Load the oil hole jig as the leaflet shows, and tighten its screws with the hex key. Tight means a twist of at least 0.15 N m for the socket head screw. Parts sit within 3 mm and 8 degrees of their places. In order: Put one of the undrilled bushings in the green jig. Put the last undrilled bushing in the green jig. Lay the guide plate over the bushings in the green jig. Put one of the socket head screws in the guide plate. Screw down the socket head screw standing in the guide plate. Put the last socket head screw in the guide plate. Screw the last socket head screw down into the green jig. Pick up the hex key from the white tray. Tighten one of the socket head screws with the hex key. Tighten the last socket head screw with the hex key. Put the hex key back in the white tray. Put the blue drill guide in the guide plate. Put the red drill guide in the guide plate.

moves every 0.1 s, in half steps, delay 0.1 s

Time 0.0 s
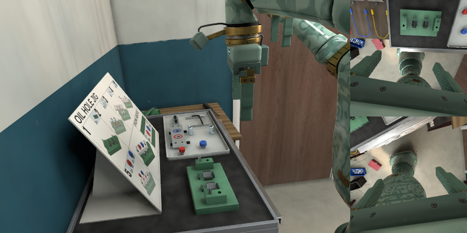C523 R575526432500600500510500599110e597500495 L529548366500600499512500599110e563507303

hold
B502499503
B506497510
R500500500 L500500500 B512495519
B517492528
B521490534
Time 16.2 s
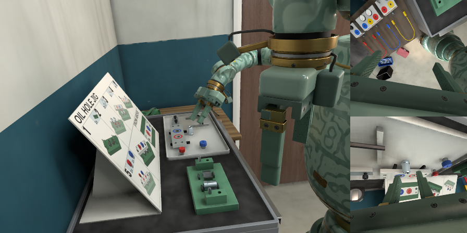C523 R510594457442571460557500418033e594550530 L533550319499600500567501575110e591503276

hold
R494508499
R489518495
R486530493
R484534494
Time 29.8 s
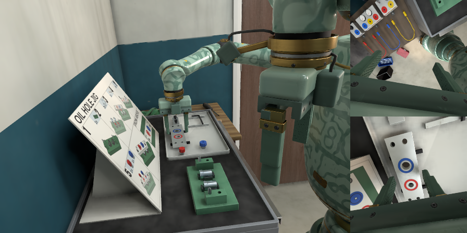C523 R493603448500600500600500507057e547539497 L533550319499600500567501575110e591503276

R502516499
hold
R502502499500498500500
hold
hold
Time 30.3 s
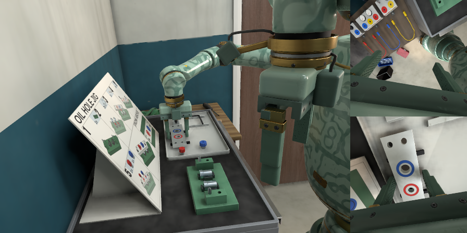C523 R493605447500600500600500508057e546540497 L533550319499600500567501575110e591503276

R501498502500500500480
hold
hold
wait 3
R502492499
R501482494
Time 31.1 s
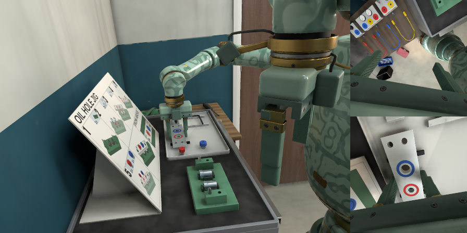C523 R493605448500600500600500508048e546540497 L533550319499600500567501575110e591503276

R504466481
R506454465
R510444446
R512446427
R513454412
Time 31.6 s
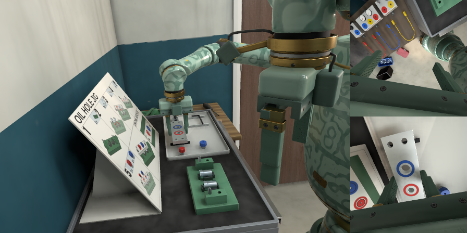C523 R495595437500600500600500508048e544535491 L533549319499600500567501575110e591503276

R516464401
R518472397e472496432
R517478395e473502427
R517484395e477498422
R517488392e482496418
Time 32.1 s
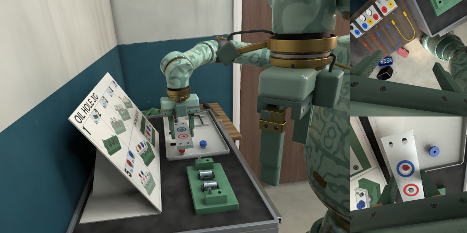C523 R499589410501600500600499508048e537533472 L533550319499600500567501575110e591503276

R518490394e486496413
R517494395e491498410
R513496405
R513500412
R510500428499500503500
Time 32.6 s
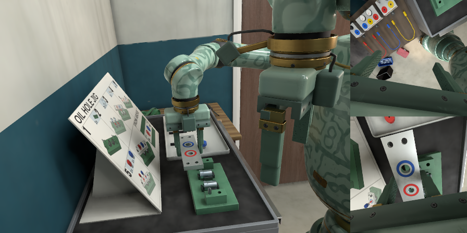C523 R503589383501600500600499508048e534533449 L533550319499600500567501575110e591503276

R510500446
R505500468
R502498484
R501498494
hold
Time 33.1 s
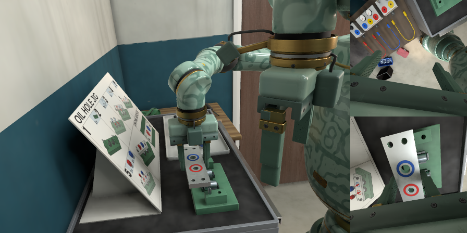C523 R504590375500600500600500508048e535534441 L533550319499600500567501575110e591503276

R502494499
hold
hold
R514496503
R528500503
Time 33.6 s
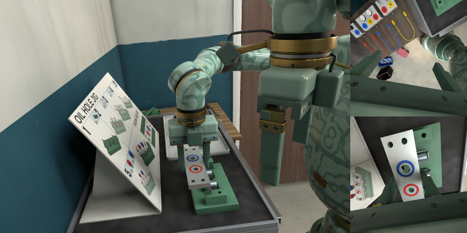C523 R505590374500600500600500508048e535534441 L533550319499600500567501575110e591503276

R541502504
R544506505502500499500
R534510504
R518514502
R508510502499500498500
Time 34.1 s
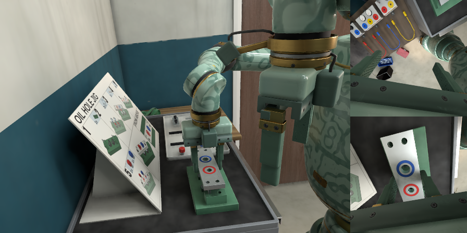C523 R514593375500600501600500508048e534535445 L533550319499600500567501575110e591503276

R503504501
R503500501
hold
hold
R503502501
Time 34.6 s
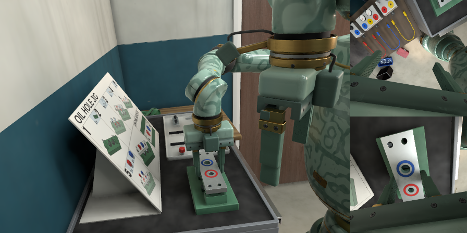C523 R514594375501600500600499508048e534536445 L533550319499600500567501575110e591503276

R503506501
R503510501
R503508501
R503504501
hold
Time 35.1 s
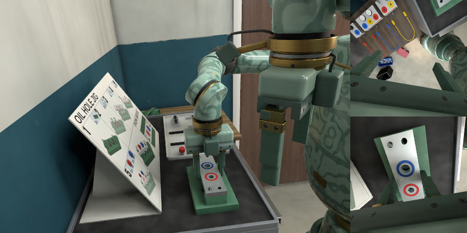C523 R514597375500600500600499508048e534538445 L533550319499600500567501575110e591503276

hold
R503504501500500500514
hold
hold
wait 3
R501492502
